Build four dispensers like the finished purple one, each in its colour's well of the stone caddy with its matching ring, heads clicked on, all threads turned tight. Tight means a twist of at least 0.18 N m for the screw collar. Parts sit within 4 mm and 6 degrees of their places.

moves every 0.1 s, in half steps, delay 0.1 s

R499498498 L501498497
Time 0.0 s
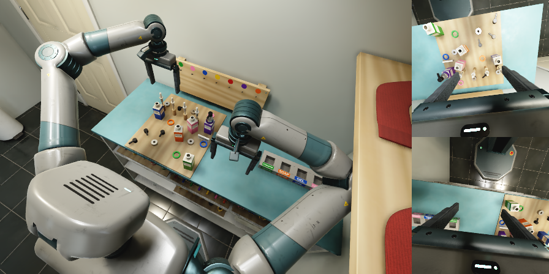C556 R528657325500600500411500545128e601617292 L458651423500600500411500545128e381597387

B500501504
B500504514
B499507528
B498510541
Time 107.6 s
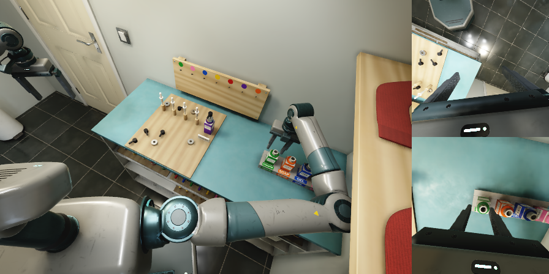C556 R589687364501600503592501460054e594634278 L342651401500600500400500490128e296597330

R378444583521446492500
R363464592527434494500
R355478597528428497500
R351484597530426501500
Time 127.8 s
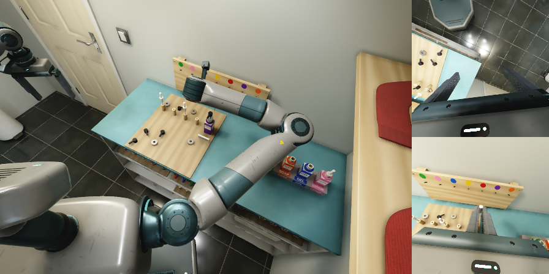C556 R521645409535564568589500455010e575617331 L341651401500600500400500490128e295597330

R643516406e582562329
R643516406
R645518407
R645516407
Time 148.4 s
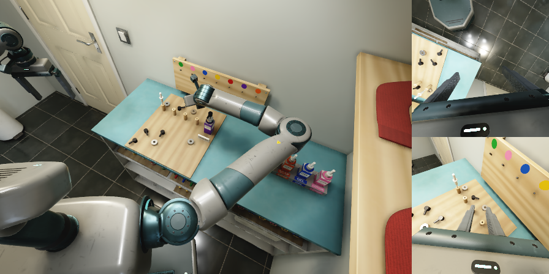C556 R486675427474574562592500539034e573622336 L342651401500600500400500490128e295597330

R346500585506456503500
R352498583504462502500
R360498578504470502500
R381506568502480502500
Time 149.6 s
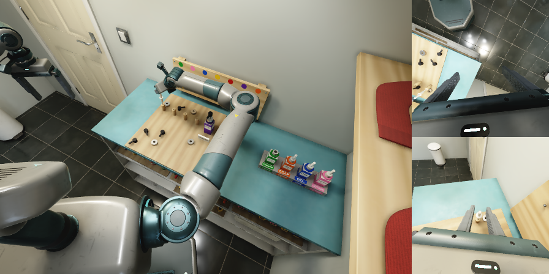C556 R442681451453572550573500568034e540623364 L341651401500600500400500490128e295597330

hold
hold
hold
R502498498
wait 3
R502520496e498506502
R502542496
R502558496
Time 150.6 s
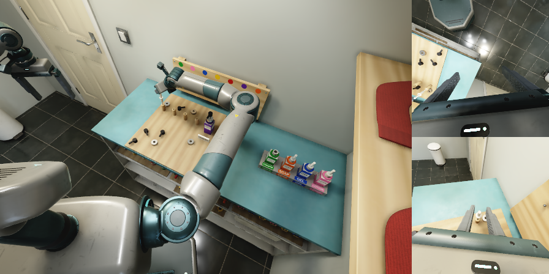C556 R442681452453572551573500568034e540624364 L341651401500600500400500490128e295597330

R502556496
R500540496
hold
hold
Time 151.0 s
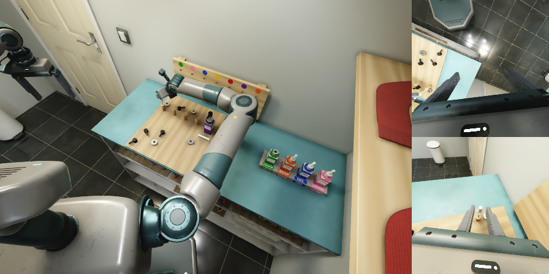C556 R442690451453572550573500568034e540628365 L341651401500600500400500490128e295597330

hold
hold
hold
R500498498500500500474
R500498498
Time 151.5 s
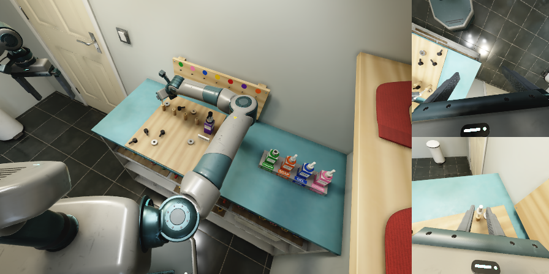C556 R442691451453572551573500568034e540628365 L341651401500600500400500490128e295597330

hold
hold
R500484498
R500462498502500500497
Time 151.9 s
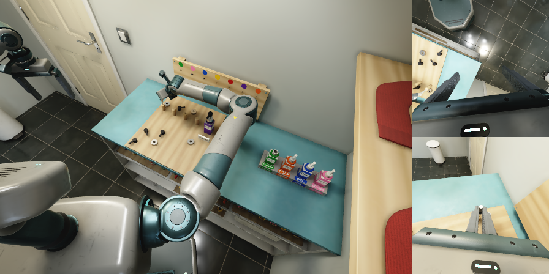C556 R442691451453572550573500568010e540628365 L341651401500600500400500490128e295597330

R500434498
R500414496
R507406491e503452492
R516410479500502500500
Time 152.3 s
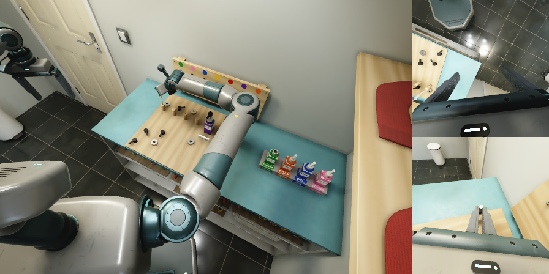C556 R442681451453572551573500568010e541625364 L341651401500600500400500490128e295597330

R538422455500506500500
R567440424498510500500
R591458400500518500500
R611474385500526500500
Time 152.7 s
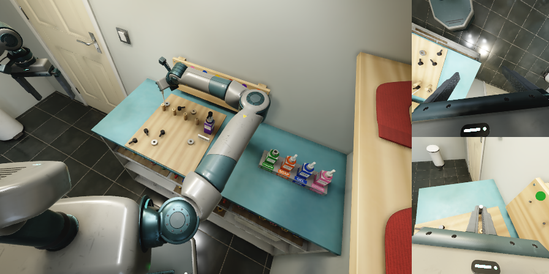C556 R449670444455572553576500565010e547617359 L341651401500600500400500490128e295597330

R619482380500532500500e603494407
R625484381498536500500e601500401
R629486381498538500500e596506396
R631484385498538500500e590510392
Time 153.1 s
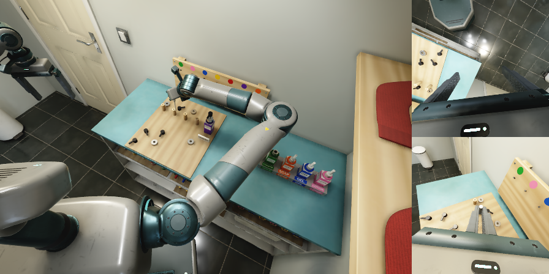C556 R471666423466572561587500549010e568616340 L341651401500600500400500490128e295597330

R635486388500540500500e584518387
R638486392500540500500e579524383
R642486394498540500500e573530378
R646484397498540500500
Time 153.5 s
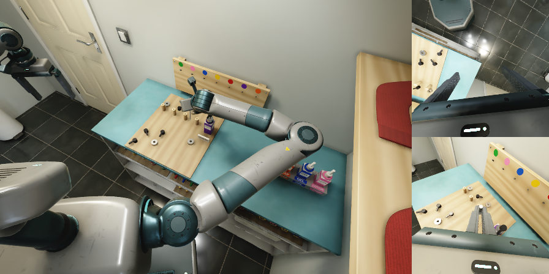C556 R490664408478572566595500531010e578618326 L341651401500600500400500490128e295597330

R648484401498540500500
R651486403498540498500
R653486407498540498500
R657486410498540498500
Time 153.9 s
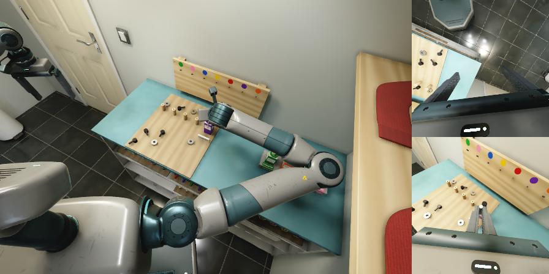C556 R517661391495572569600500508010e591628299 L342651401500600500400500490128e295597330

R658484416500540500500
R660484418500540500500e514570371
R664484422498540500500e507570380
R665484427498542498500e502568392
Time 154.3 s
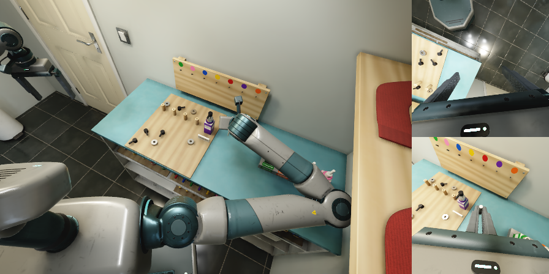C556 R542659378509572569599501486010e594639276 L342651401500600500400500490128e296597330

R667486431498542498500e495560403
R669486433498540498500e490556413
R666484439500536500500e487552421
R662486444500532500500e486544430
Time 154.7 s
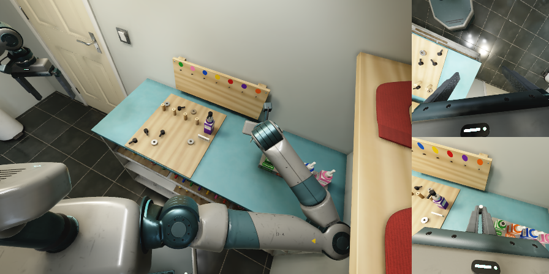C556 R569657368524572565594500465009e593649261 L342651401500600500400500490128e296597330

R645490453500524498500e485534444
R622500463500516498500e486528453
R591510472500510498500
R556518481
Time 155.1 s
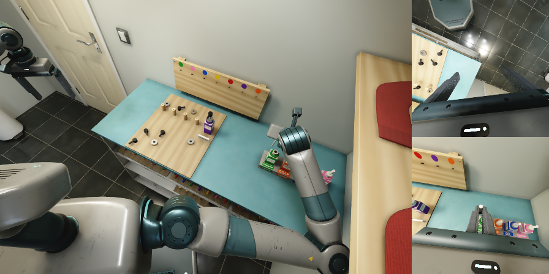C556 R588656362530572562590501456009e591654254 L342651401500600500400500490128e296597330

R529516489
R510510495
hold
hold
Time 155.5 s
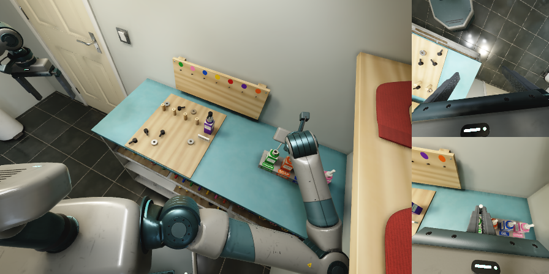C556 R594659360531572562589500455007e590656249 L342651401500600500400500490128e296597330

hold
hold
hold
hold
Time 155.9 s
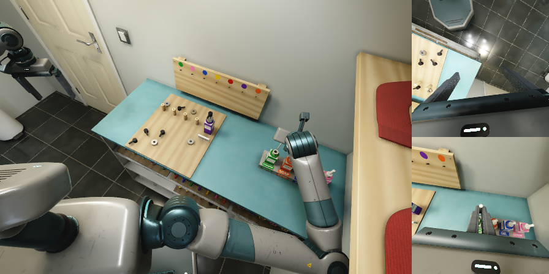C556 R594659360532572562589500454008e590656249 L342651401500600500400500490128e296597330

R496496498
hold
hold
hold
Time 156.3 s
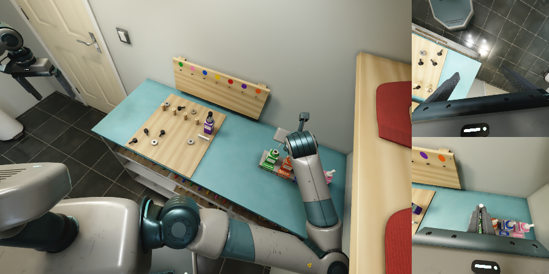C556 R593659360532572562589500454007e590656249 L342651401500600500400500490128e296597330

hold
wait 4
R496502496496500502500
R496504496490500505500
R495508493485500507500
